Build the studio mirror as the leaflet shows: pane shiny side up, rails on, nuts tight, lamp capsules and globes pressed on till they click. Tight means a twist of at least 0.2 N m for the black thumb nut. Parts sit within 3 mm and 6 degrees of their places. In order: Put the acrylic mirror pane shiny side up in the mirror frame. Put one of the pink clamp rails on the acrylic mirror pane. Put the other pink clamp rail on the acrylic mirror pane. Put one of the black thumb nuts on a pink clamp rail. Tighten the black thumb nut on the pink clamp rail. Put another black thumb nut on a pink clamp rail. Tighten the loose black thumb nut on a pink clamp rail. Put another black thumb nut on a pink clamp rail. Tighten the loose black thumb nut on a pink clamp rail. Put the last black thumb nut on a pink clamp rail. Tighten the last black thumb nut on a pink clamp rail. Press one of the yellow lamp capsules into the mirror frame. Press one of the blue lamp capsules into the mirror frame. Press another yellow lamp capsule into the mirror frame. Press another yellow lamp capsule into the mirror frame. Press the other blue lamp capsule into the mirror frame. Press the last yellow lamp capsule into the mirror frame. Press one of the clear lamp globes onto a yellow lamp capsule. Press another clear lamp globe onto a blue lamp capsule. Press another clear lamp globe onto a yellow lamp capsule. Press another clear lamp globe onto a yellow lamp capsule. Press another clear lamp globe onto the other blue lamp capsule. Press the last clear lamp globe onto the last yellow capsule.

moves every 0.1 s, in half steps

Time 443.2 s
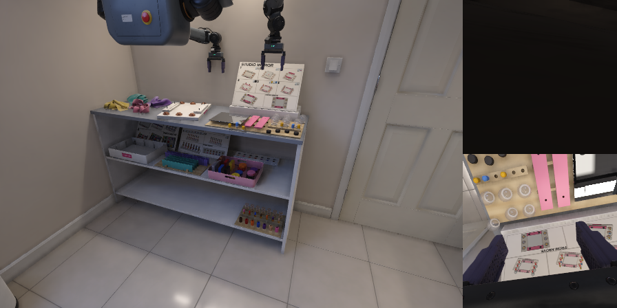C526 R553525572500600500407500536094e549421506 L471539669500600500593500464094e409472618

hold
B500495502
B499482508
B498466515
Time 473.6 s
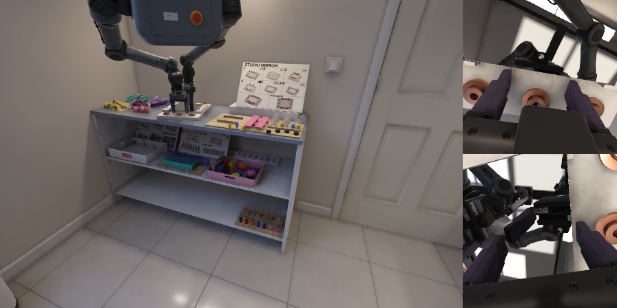C526 R422592644498598480514520597094e474486619 L416594600502599515599500486076e352501558

R500464503511500498460 L500454500
R500442507516500499460 L500428503e487466515
R501430506518500498500 L500410500e487434530
R501432506520500497500 L497402500e487404540
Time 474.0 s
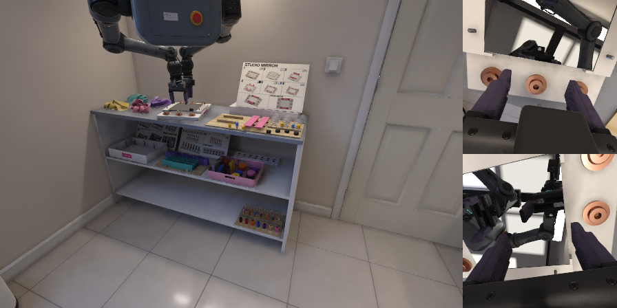C526 R422578645499600493514507599074e483479623 L416576600502599516599500486076e349493562

R502444504515500496470 L491408496e487394535
R500460500510500497500 L473428483497500500500e473404518
R500474503506500499500 L453448469e454412499
R497488500 L431472456494500501500e439432482
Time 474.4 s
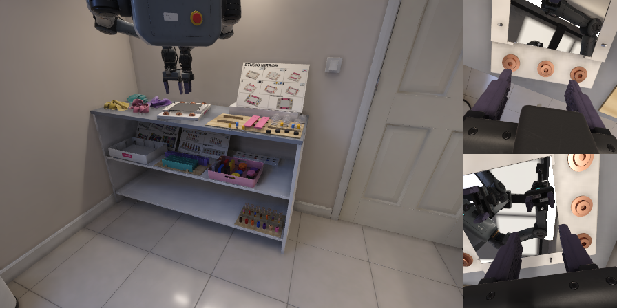C526 R423571645500600500514500599051e487474625 L409562595502599515599500486076e343472566

L419490448e428462464
R500500500500500500500 L411498445494500501500
L409500441
R500500500 L407502442496500499500
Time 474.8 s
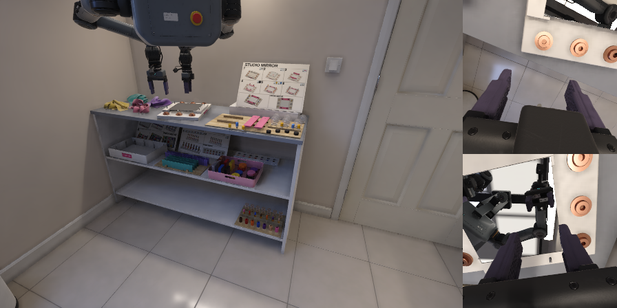C526 R423570645500600500514500599051e487474625 L389561582502599512599500486076e326467555

L405502440494500501500e419488421
L405500440e428486415
L407500442496500502500e432488408
L408502440494500501500e440490401
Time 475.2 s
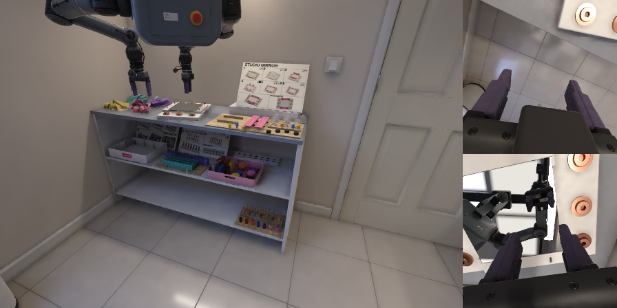C526 R423570645500600500514500599051e487474625 L369562569501600509599500486076e309464536

L407500442494500501500e444486395
L405500440e454498382
L405500440497500500500
L405502440494500501500
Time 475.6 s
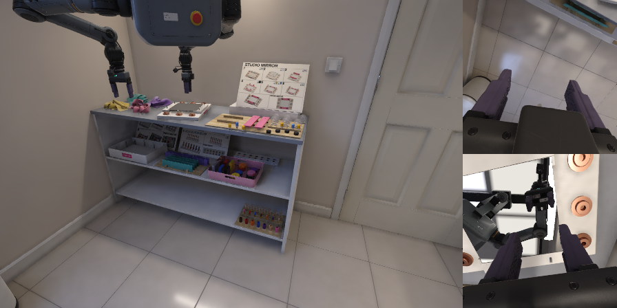C526 R422570645500600500514500599051e487474625 L348562556501600506599500486076e299463509

R500500500 L407500442494500501500
L407500442496500502500
L407500442496500502500
L407500442494500501500
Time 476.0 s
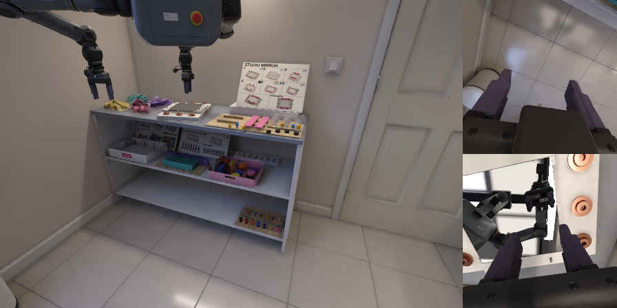C526 R423570645500600500514500599051e487474625 L330562544501600503599500486076e297462484

L408500443
L419500448497500500500
L435500457
L455500473499500502500
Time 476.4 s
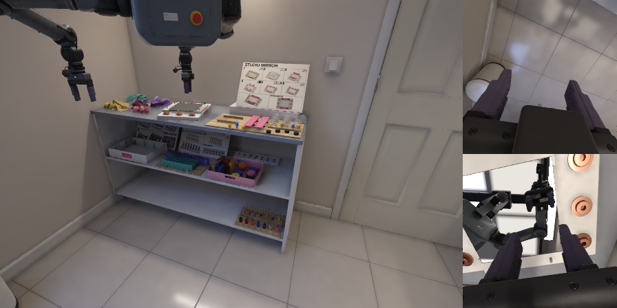C526 R423570645500600500514500599051e487474625 L311561532501600501599499486076e300461467

L471500482
L486500492499500502500
hold
hold
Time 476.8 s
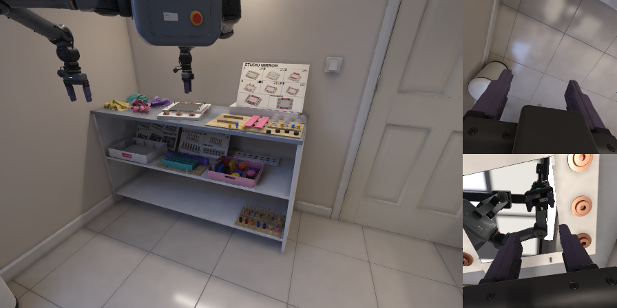C526 R423570645500600500514500599051e487474625 L308561531500600500599500486076e301461465

hold
B500501499
B504506491
B511515477
B519526461
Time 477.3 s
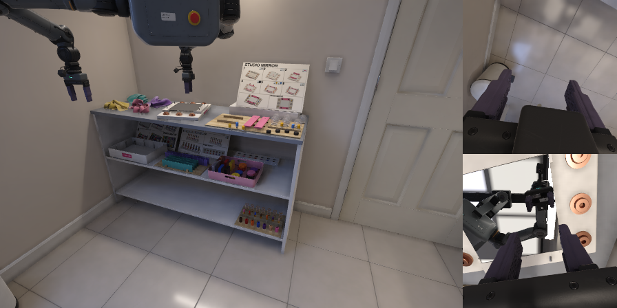C526 R424571646500600500516500599051e487474624 L307562533500600500599500484076e296461470

B526536447
L497500500 B530542438
B533544433
B533544433
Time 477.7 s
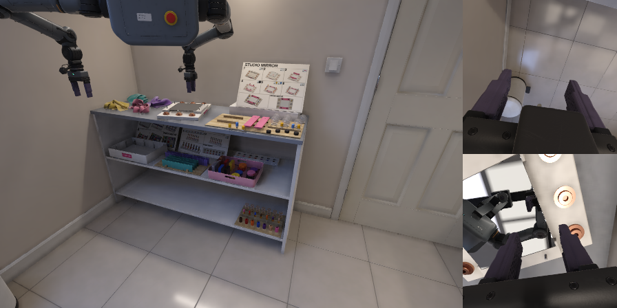C526 R428570653500600500535500594051e486474619 L292562565500600500594500465076e271461502

B531541438
B526536446
B520528458
B513517473
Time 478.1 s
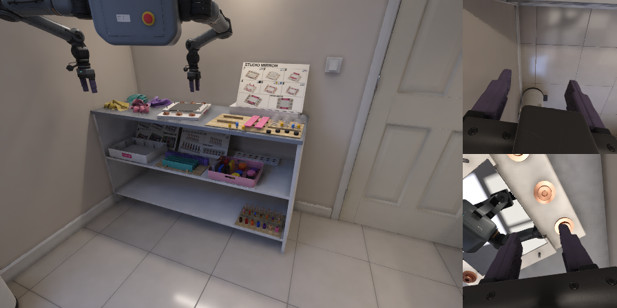C526 R433570658500600500550500587051e485474615 L284561594500600500587500450076e253461536

B505506489
hold
hold
hold
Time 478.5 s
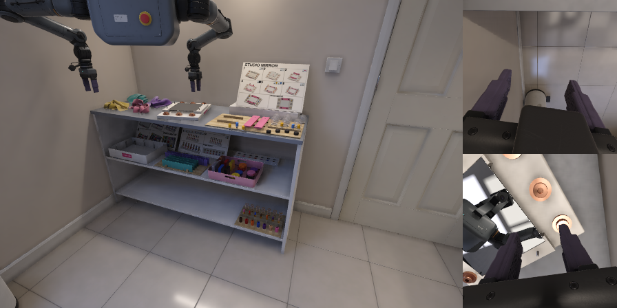C526 R434570658500600500551500586051e485474615 L285562597500600500586500448076e252461540

hold
hold
R515500486500506500500
R530502467500514500500
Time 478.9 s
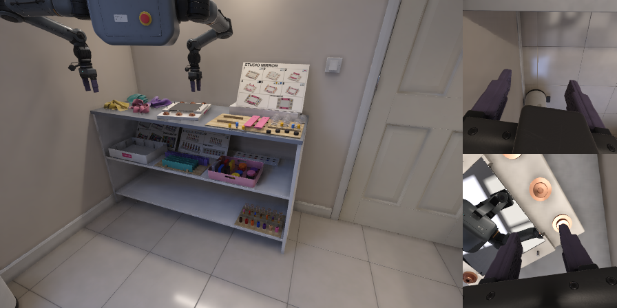C526 R435570658500600500553500585051e487474614 L284562597500600500586500448076e252461540

R551504448500520500500
R563504434500526500500
R572504426500530500500
R575504425500532500500
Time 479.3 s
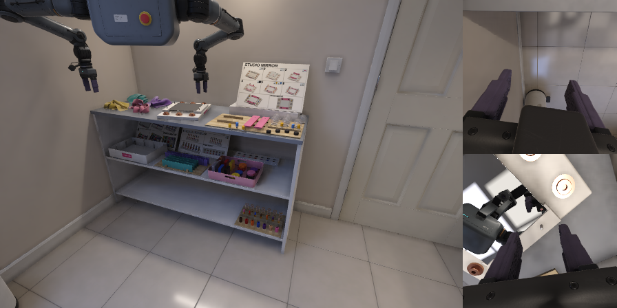C526 R446571646500600500566500575051e504475606 L284562597500600500586500448076e252461540

R576504424500532500500
R574504422497532500500
R574506422497534500500
R574506422500532500500
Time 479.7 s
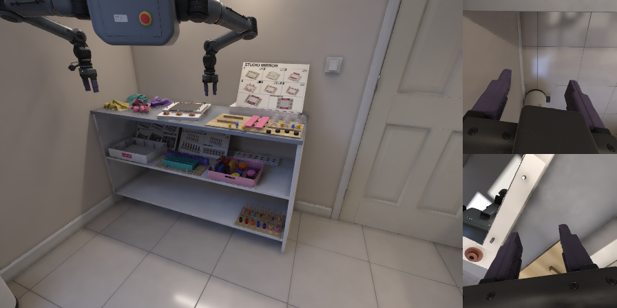C526 R463572629500600500582500557051e522475591 L285562597500600500586500448076e252461540

R577504422500532500500
R576504424498532499500
R575504425500532500500
R574504422500532500500
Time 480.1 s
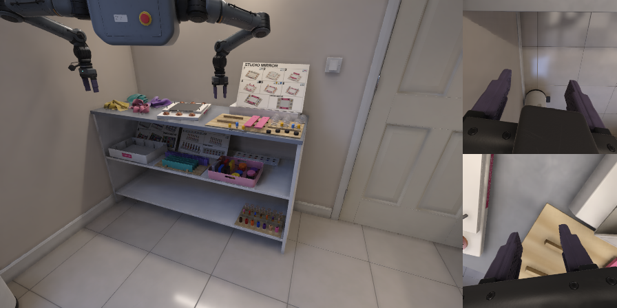C526 R482573611500600500595500531051e535472571 L284562598500600500586500448076e252461540

R575504421500532500500
R574504422500532500500
R574506422499532502500
R574504422500532500500
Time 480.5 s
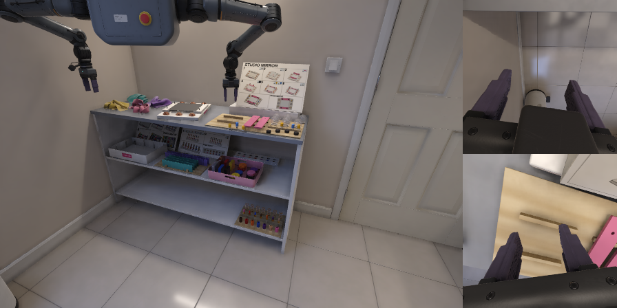C526 R497574596500600500599500510051e543465549 L284562597500600500586500448076e252461540

R576504424500532500500
R573504424500532500500
R568504431500530500500e500466417
R560502439500526500500e495476428
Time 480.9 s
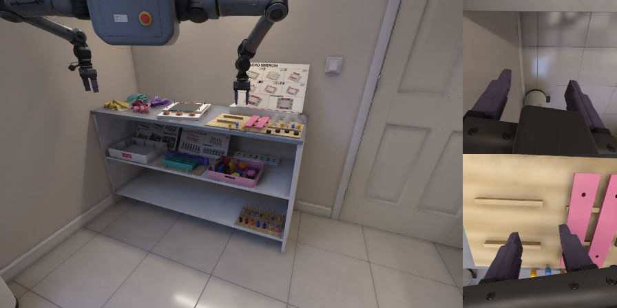C526 R515575577500600500599500483051e544457529 L285562597500600500586500448076e252461540

R546502452500520500500
R538504460500516500500
R535510464500514500500
R533512467500514500500
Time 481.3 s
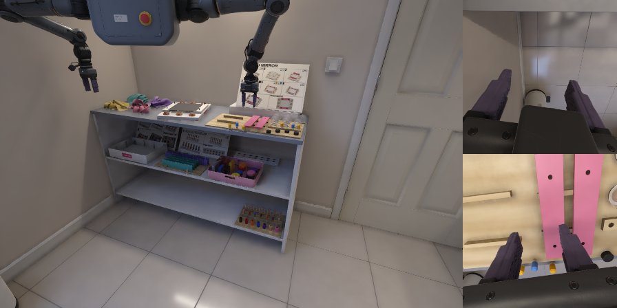C526 R524576568500600500595500470051e543452519 L284562597500600500586500448076e252461540

R524516476500510500500
R515518486500506500500
R505512493
hold
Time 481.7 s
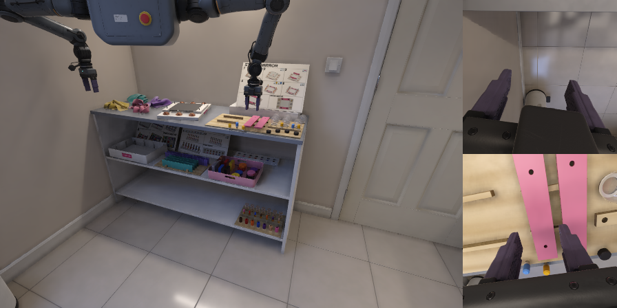C526 R528579564500600500593500464051e543452518 L284562597500600500586500448076e252461540

hold
R502522501
R502548501
R498564499
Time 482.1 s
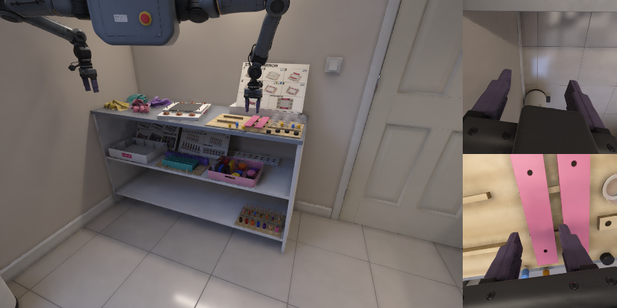C526 R528584564500600500593500465051e544454522 L285562597500600500586500448076e252461540

R498570499
R500556500
R500536500
R501516498
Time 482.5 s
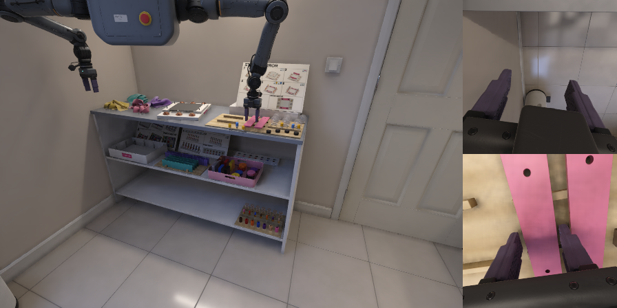C526 R528596564500600500594500465051e545460532 L284562597500600500586500448076e252461540

hold
R500500500
hold
R500500500500500500460
R500500500500500500460
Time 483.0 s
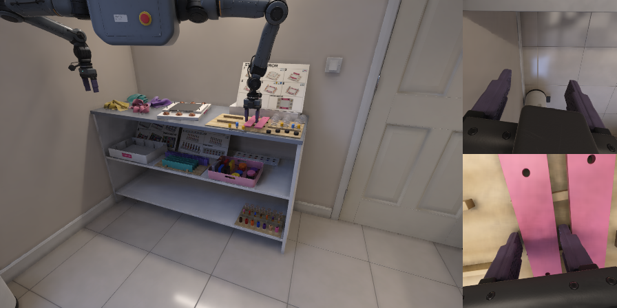C526 R528597564500600500593500465051e545460533 L284562597500600500586500448076e252461540

R500500500500500500460
R500500500500500500460
R500500500500500500490
R500500500500500500490
R500500500500500500490
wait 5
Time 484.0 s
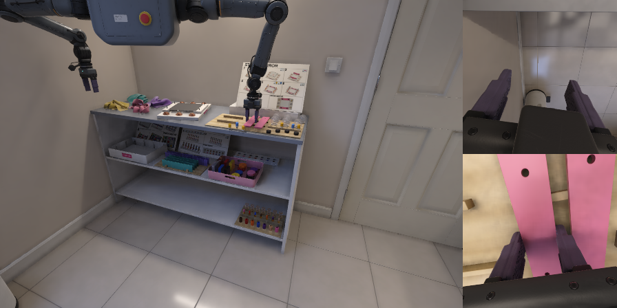C526 R528597564500600500593500465043e545460533 L284562597500600500586500448076e252461540

R500480500
R500456500
R502434501e494468442
R498420503e490468437
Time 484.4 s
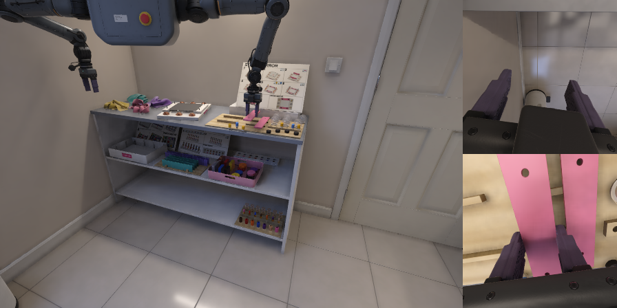C526 R528586564500600500593500464043e544456525 L284562597500600500586500448076e252461540

R481422509e490474451
R463436518e494486477
R442462530500498500500e502506511
R425484540500496500500e511524544
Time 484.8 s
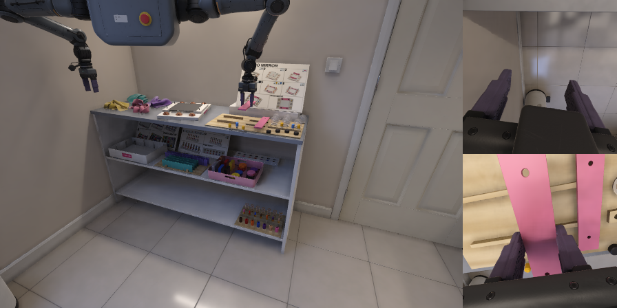C526 R518574569500600500594500465043e543453519 L285562597500600500586500448076e252462540

R412498546500494500500
R406498551500494500500
R403500547
R404500550500496500500
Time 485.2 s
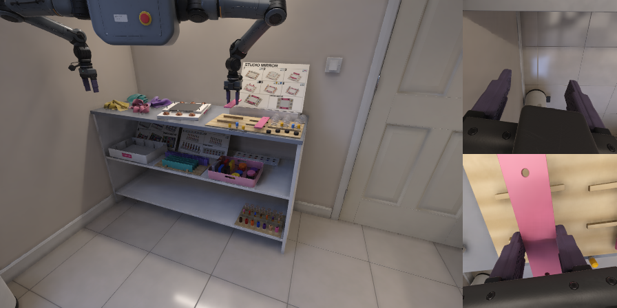C526 R497574579500600500595500469043e545461537 L284562597500600500586500448076e252461540

R404500550500494500500
R404500550500494500500
R404500550500496500500
R404500550500496500500e451538622
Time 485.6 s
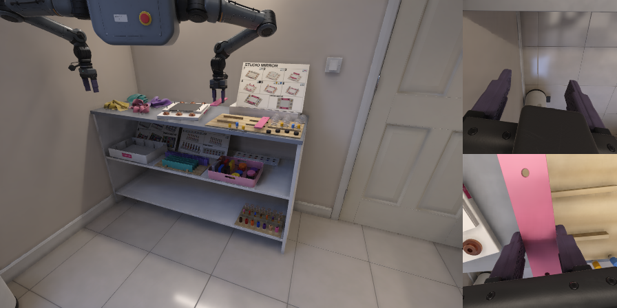C526 R476574590500600500596500472043e539471562 L284562597500600500586500448076e252461540

R404498550500494500500
R404498550500494500500
R402500549500496500500
R404500550500496500500e419520595
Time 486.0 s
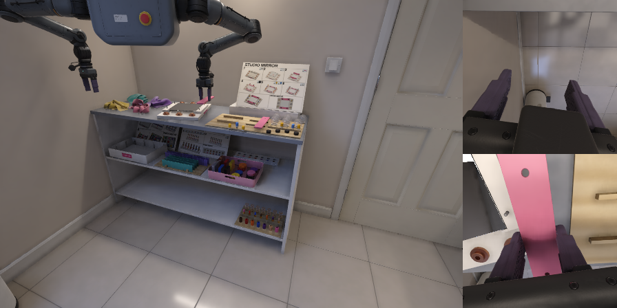C526 R457574599500600500597500476043e524479587 L284562597500600500586500448076e252461540

R404500550500496500500e410502593
R405500548500496500500e405482590
R404498550502494501500e402480577
R404498550502494501500e403492561
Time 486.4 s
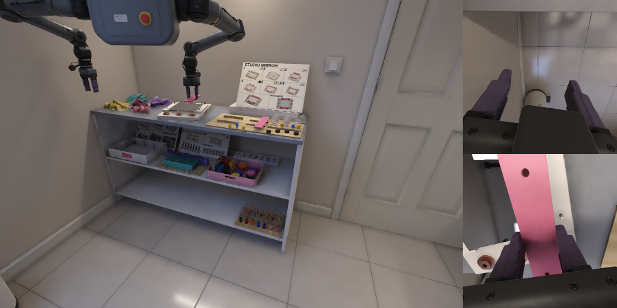C526 R433574611500600500598500480043e503477606 L284562598500600500586500448076e252461540

R405500548500496500500e405504548
R403500547500496500500e400492545
R406498547500496500500e399480539
R412498546502496501500e407488528
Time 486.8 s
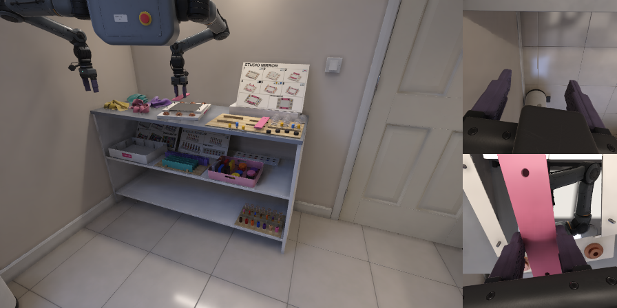C526 R412574622501600500599499483043e481475616 L284562598500600500586500448076e252461540

R428500537502496501500e428498515
R446500528
R457498523500498500500
R462500520500498500500
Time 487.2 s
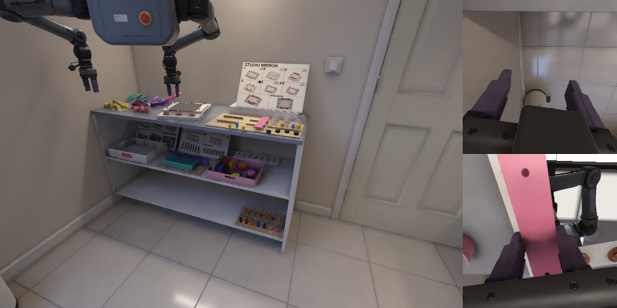C526 R400574628500600500599500485043e467475618 L284562597500600500586500448076e252461540

R466502517500498500500
R469506517
R472510515502498501500
R479510509
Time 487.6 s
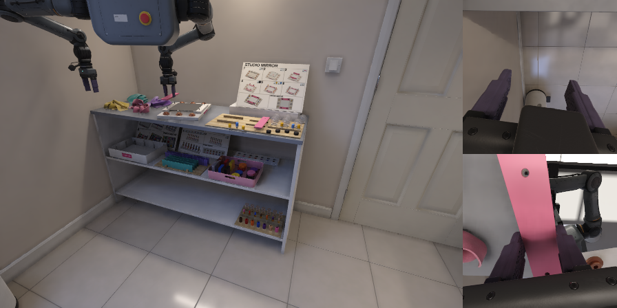C526 R394576631500600500599500486043e459476618 L284562597500600500586500448076e252461540

R492506504
R499502502
hold
R500500500
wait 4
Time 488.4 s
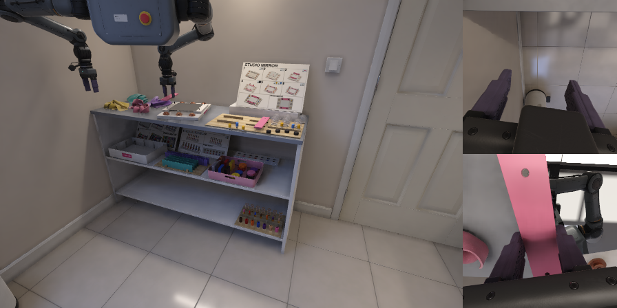C526 R393577631500600500599500486043e458477618 L284562597500600500586500448076e252461540

R500514500
R498528499498498499500
R500538497
R500538500
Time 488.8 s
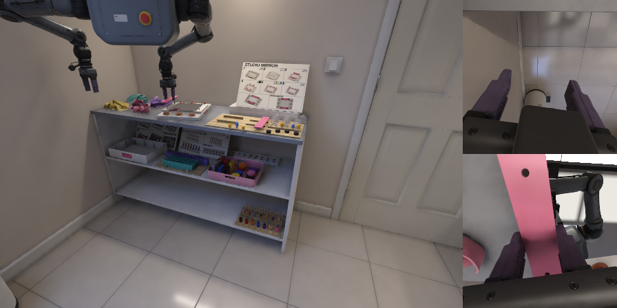C526 R393581631500600500599499487043e456480617 L284562597500600500586500448076e252461540

R500532500
R500522500
R499512502
R498506503
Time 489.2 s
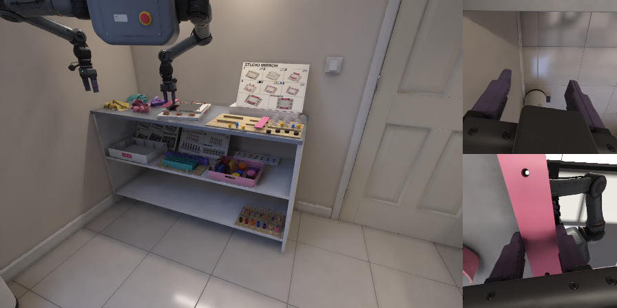C526 R393587631500600500599500487043e455483616 L284562597500600500586500448076e252461540

R497502500
R500502497
R502502497
R504502498
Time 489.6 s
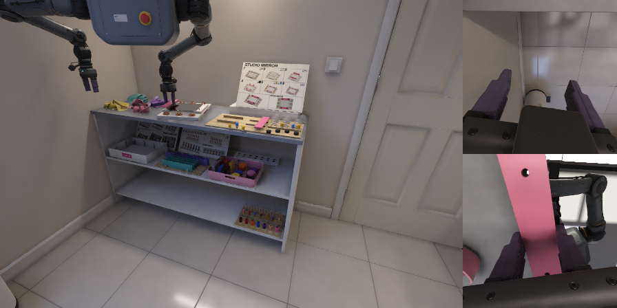C526 R392588631500600500599500487043e455483616 L284562597500600500586500448076e252461540

R504504501
R503504502
R502504501
R497504500499500502500
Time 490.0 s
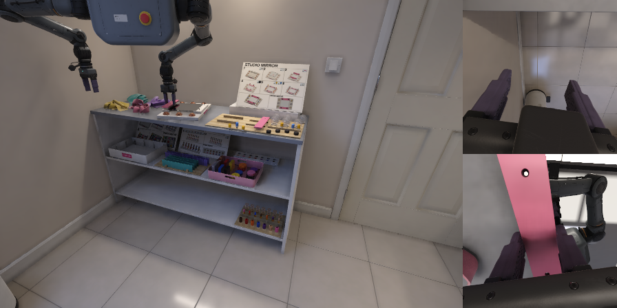C526 R393588631500600500599500487043e455483616 L284562597500600500586500448076e252461540

hold
hold
hold
R500510500
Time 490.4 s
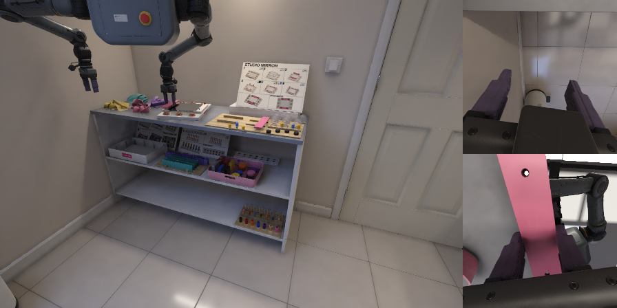C526 R393589631500600499599500487043e455484616 L285562597500600500586500448076e252461540

R500518500500500500510
R498514499500500500509
hold
hold
